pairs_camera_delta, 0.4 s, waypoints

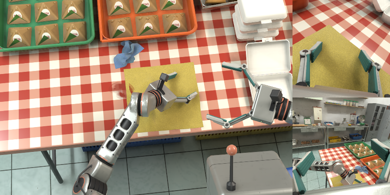R 194 -21 1390, -94 -28 20, 30 -95 10, 144. L 142 -47 1871, 62 -27 74, 66 68 -30, 101. Camera 2469, 0 -41 -91

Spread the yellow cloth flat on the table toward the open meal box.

R: position x=+0 y=+0 z=+0 | L: position x=+86 y=-12 z=+8 rotation rx=+0.3 ry=+0.8 rz=-0.2 grip=-1
